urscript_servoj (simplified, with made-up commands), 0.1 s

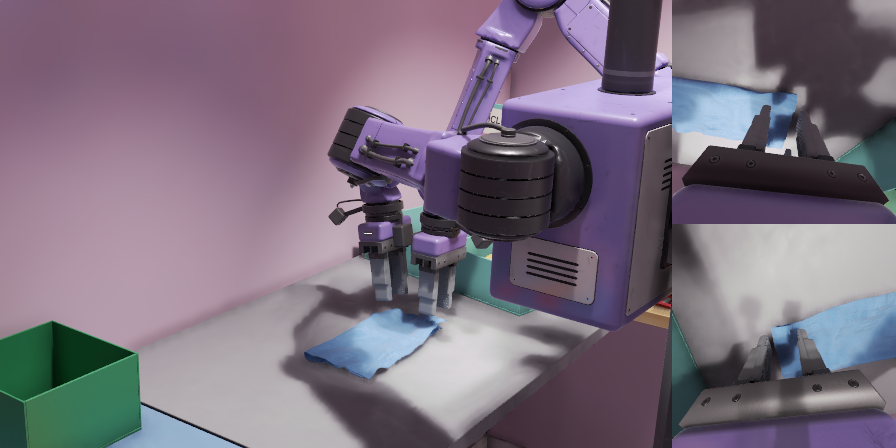R joints 136 -3 19 121 -24 -21 47, 390 -121 47, -1 5 -100, -4 100 5, 38. L joints 90 -17 62 47 -33 -92 -92, 479 -120 47, -19 3 -98, 4 -100 -4, 38. Torso joints 757. Base. Camera -424 1126 625, 61 -74 -29, -77 -64 2
right: servoj([2.3783, -0.0458, 0.3350, 2.1136, -0.4122, -0.3652, 0.8118])
right: rq_move(152)
left: servoj([1.5719, -0.3020, 1.0745, 0.8190, -0.5807, -1.6059, -1.6068])
left: rq_move(152)
set_torso([0.757])
set_base([0.000, 0.000, 0.0000])

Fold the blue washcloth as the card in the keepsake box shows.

right: servoj([2.3517, -0.0625, 0.3308, 2.0976, -0.4164, -0.3474, 0.8117])
left: servoj([1.5486, -0.3134, 1.0662, 0.7860, -0.5878, -1.6016, -1.6242])
set_base([0.000, 0.000, -0.0005])
